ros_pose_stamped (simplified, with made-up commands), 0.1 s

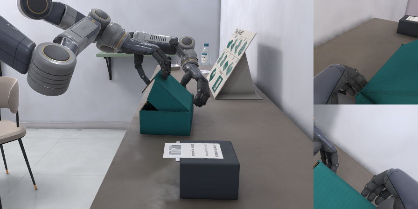R 507 96 154, 31 3 -95, 94 12 31, 41, tips 14 18 124, 21 74 125, 4 74 126, -13 75 122, -27 77 109. L 593 218 56, -32 -49 -81, -84 54 0, 60, tips 15 -10 124, 21 -85 125, 4 -85 125, -13 -85 122, -28 -87 110. Base. Camera 691 -909 342, -17 95 -26, 98 18 -1
right_pose: {position: {x: 0.5071, y: 0.0963, z: 0.1536}, orientation: {x: 0.655, y: 0.739, z: 0.114, w: 0.107}}
right_gripper: {position: 0.0413}
right_thumb: {thumb_x: 0.0138, thumb_y: 0.0181, thumb_z: 0.1240}
right_index: {index_x: 0.0208, index_y: 0.0745, index_z: 0.1255}
right_middle: {middle_x: 0.0039, middle_y: 0.0744, middle_z: 0.1257}
right_ring: {ring_x: -0.0127, ring_y: 0.0749, ring_z: 0.1215}
right_little: {little_x: -0.0273, little_y: 0.0767, little_z: 0.1093}
left_pose: {position: {x: 0.5927, y: 0.2179, z: 0.0564}, orientation: {x: 0.453, y: -0.836, z: 0.149, w: 0.271}}
left_gripper: {position: 0.0602}
left_thumb: {thumb_x: 0.0151, thumb_y: -0.0096, thumb_z: 0.1242}
left_index: {index_x: 0.0210, index_y: -0.0848, index_z: 0.1255}
left_middle: {middle_x: 0.0041, middle_y: -0.0847, middle_z: 0.1255}
left_ring: {ring_x: -0.0126, ring_y: -0.0852, ring_z: 0.1218}
left_little: {little_x: -0.0277, little_y: -0.0868, little_z: 0.1096}
base: {forward: 0.0000, left: 0.0000, turn_left: 0.000}

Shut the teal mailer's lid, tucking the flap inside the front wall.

right_pose: {position: {x: 0.5081, y: 0.0975, z: 0.1427}, orientation: {x: 0.687, y: 0.703, z: 0.130, w: 0.133}}
right_gripper: {position: 0.0392}
right_thumb: {thumb_x: 0.0159, thumb_y: 0.0202, thumb_z: 0.1248}
right_index: {index_x: 0.0207, index_y: 0.0742, index_z: 0.1255}
right_middle: {middle_x: 0.0039, middle_y: 0.0745, middle_z: 0.1257}
right_ring: {ring_x: -0.0127, ring_y: 0.0750, ring_z: 0.1215}
right_little: {little_x: -0.0273, little_y: 0.0769, little_z: 0.1093}
left_pose: {position: {x: 0.5927, y: 0.2178, z: 0.0563}, orientation: {x: 0.453, y: -0.836, z: 0.149, w: 0.271}}
left_gripper: {position: 0.0601}
left_thumb: {thumb_x: 0.0149, thumb_y: -0.0095, thumb_z: 0.1241}
left_index: {index_x: 0.0211, index_y: -0.0839, index_z: 0.1255}
left_middle: {middle_x: 0.0042, middle_y: -0.0848, middle_z: 0.1255}
left_ring: {ring_x: -0.0126, ring_y: -0.0850, ring_z: 0.1218}
left_little: {little_x: -0.0274, little_y: -0.0873, little_z: 0.1092}
base: {forward: 0.0001, left: 0.0000, turn_left: 0.000}
